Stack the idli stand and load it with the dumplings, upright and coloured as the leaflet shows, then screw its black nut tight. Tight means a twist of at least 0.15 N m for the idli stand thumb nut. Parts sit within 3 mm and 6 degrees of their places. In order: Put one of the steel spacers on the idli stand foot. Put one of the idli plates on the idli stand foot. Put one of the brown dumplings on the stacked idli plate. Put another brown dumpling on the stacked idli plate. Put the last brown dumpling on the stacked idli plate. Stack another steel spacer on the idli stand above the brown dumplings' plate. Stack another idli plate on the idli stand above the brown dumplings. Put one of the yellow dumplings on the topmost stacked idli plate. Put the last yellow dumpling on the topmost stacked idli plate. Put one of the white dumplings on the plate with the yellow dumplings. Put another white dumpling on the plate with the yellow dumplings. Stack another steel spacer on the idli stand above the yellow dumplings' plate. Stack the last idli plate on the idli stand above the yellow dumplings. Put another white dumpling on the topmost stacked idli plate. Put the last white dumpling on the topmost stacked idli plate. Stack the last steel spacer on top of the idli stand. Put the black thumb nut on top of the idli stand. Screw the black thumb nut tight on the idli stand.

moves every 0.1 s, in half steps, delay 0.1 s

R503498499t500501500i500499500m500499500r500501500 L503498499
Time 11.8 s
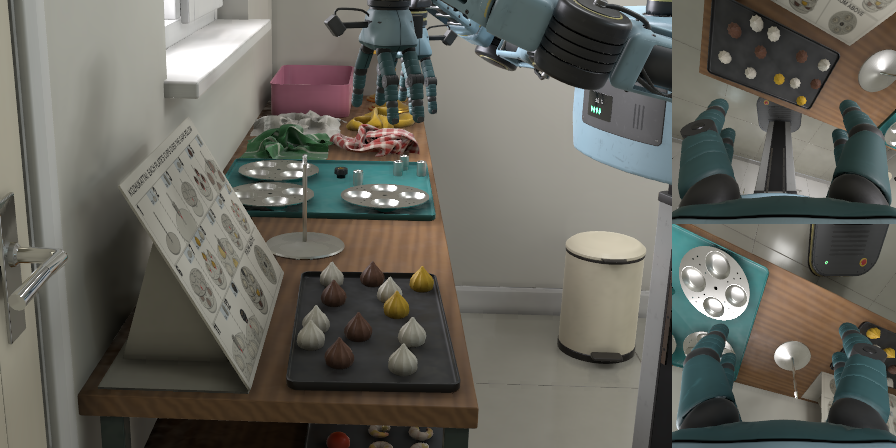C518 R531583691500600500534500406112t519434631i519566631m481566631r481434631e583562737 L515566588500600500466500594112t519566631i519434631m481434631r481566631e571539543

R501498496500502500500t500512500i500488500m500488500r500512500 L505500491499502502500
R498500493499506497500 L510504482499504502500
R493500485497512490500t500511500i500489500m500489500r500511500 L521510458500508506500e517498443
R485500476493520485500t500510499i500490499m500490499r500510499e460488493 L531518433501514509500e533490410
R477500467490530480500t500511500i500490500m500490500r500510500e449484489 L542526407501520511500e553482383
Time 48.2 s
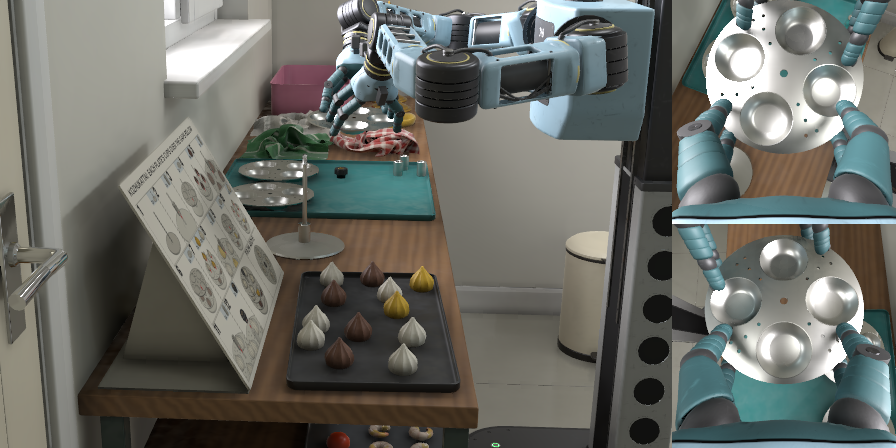C518 R509596736497582443400500506108t519438631i519563631m481563631r481437631e572567810 L512596708483582555596500529108t519562631i519438631m481437631r481563631e539562604

R453488372i500499500 L453488385r500492503
R453494372m500491502e413502415 L453494385
R453496372e418496411 L453496385
R453498372i500499500m500490502r500508502e424490407 L453498385m500514503
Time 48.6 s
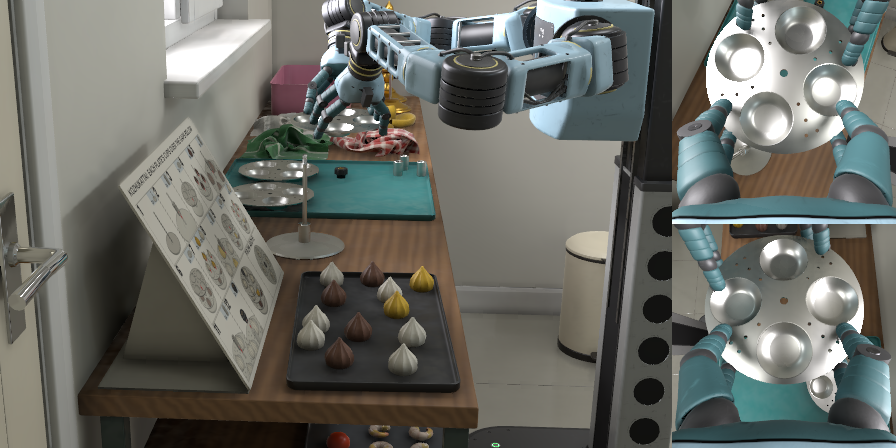C518 R500594715497582443400501506108t519438631i519562631m481563631r481438631e558568798 L504594687483582555596500529108t519562631i519438631m481437631r481562631e547562591

R452500374 L451498384m500515503
R454500374 L453498385
R453502376m500491503 L452500386
R458510382 L456508394
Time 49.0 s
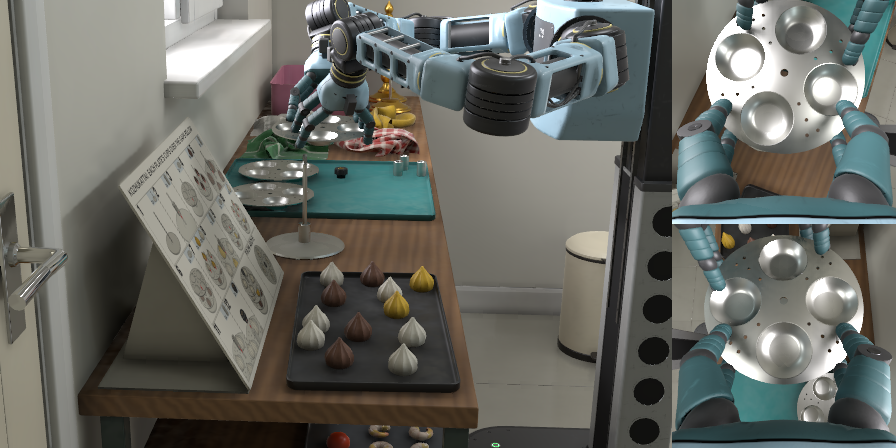C518 R493594699498582443400501505108t519437631i519562631m481562631r481437631e547567784 L497594671483582555596500529108t519562631i519438631m481438631r481562632e555562583

R462520394 L460518406502500501500r500493501
R473530419 L473528432
R485534446t500501500 L483532458r500494501
R495526471 L493524483
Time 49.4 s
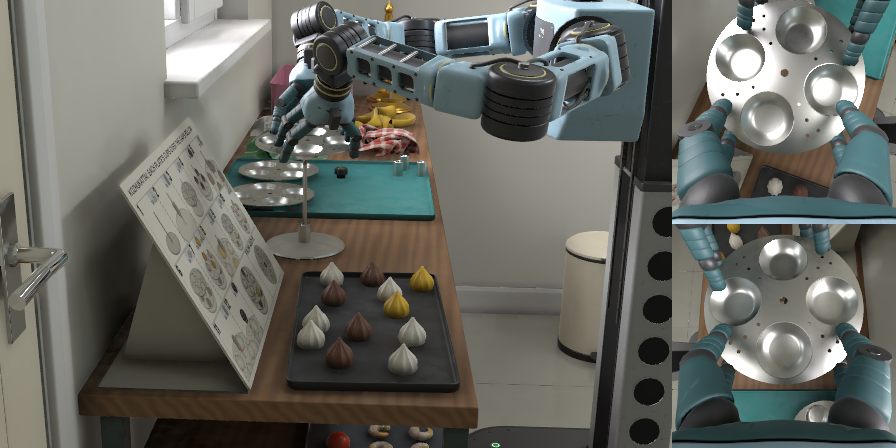C518 R487597682498582443400501506108t519437631i519562631m481562631r481438631e541566768 L490597654483581555595500530108t519562631i519438631m481438631r481561631e560562578

Rt499501500r500509502
R503506492i500499501
R504502495499498502500 Lm500512503
hold
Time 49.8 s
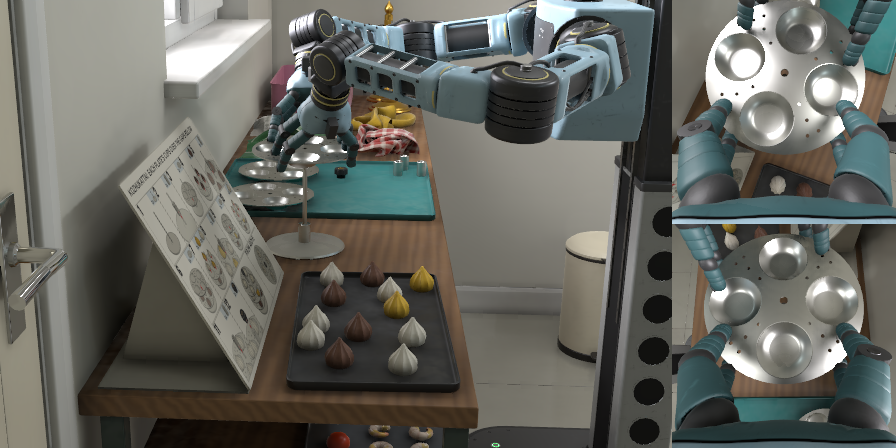C518 R486599680497582443400500506108t519438631i519562631m481562631r481438631e541567765 L489600652483582555595500530108t519562631i519438631m481439631r481561631e561563578

Lr500495502
hold
Rt499501501m500490502 Lm500511503
hold
Rr500507502 Lm500510503
Ri500498500m500490503
hold
L503498510m500510503
R505504498r500507503 L503502510r500495501
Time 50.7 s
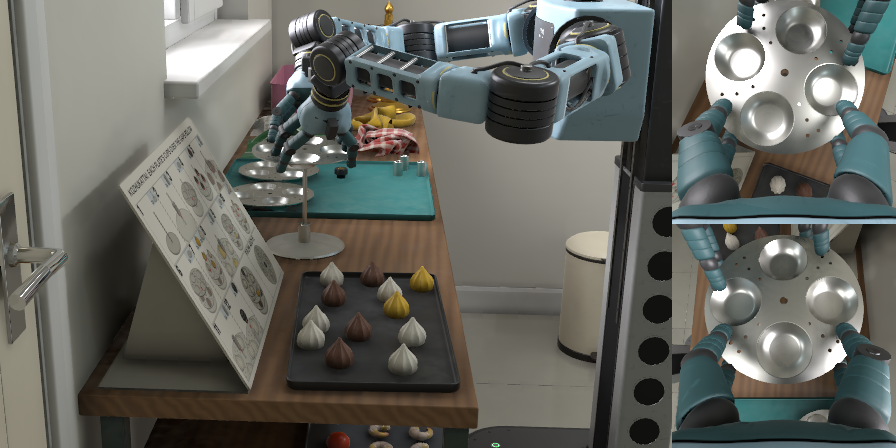C518 R486599680497582442400500505108t519438631i519562631m481562631r481438631e541568765 L489600652483582555595500530108t519562631i519438631m481439631r481562631e561563578

R505508498 L502506511
R505512498t499502500 L503510510
R505514498 L503512510
R505516498 L503512510m500509502
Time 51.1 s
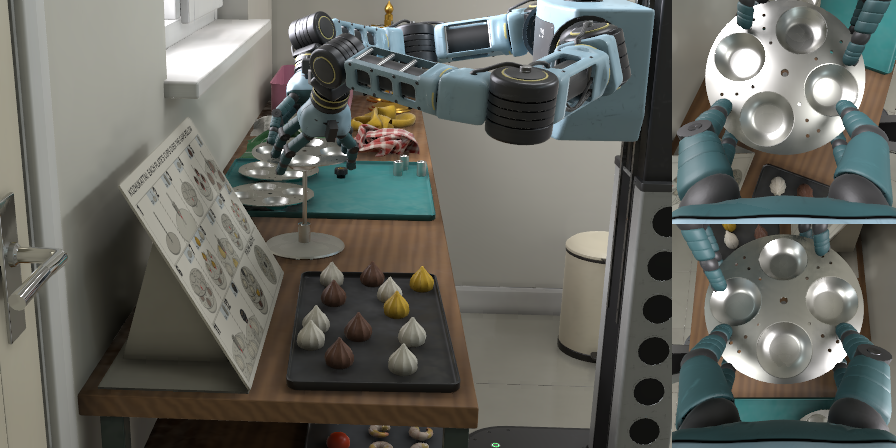C518 R486601680497582443400500505108t518438631i519562631m481562631r481437631e541568766 L489601652483582555595500530108t519562631i519438631m481439632r481562631e561564578

R503516497r500509502 L504512508
L504508508
R504506495
hold
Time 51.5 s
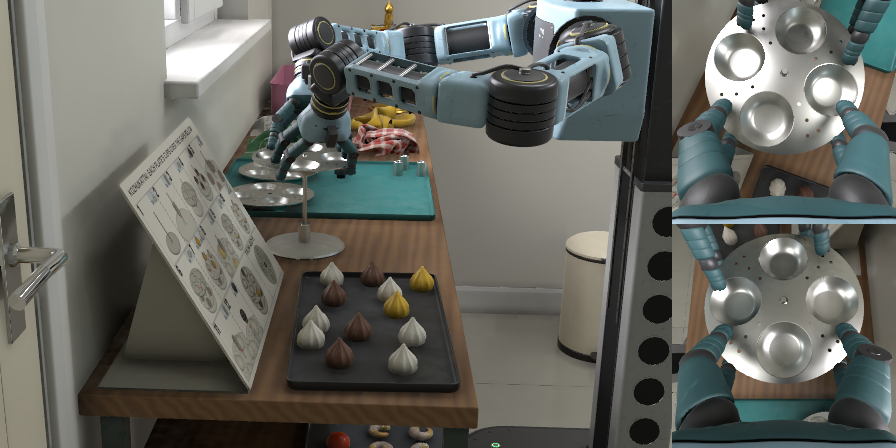C518 R486603680497582443400500505108t518438631i519562631m481562631r481438631e541569766 L489603652483582555595500530108t519562631i519438631m481439632r481562631e561564578

hold
Rt500501501 Lm500508502
Rr500508502 Lr500496502
hold
Rm500490502
Lr500496501
hold
R506502496t500501500 L503498510
R505510498 L503506510
R505522498 L503520510m500508502
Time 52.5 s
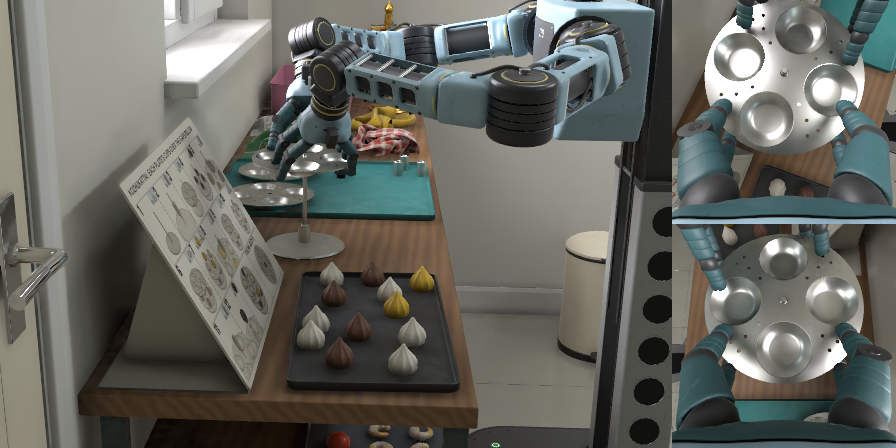C518 R486603680497582442400500505107t519438631i519562631m481561631r481438631e541569766 L489603652483582555595500530108t519562631i519438631m481438631r481562631e561564578

R504544495 L504540508e497506503
R504562495i500499501m500491503 L504560508
R504578495e505528491 L502574507
R506584496 L502582507500502500500m500508502
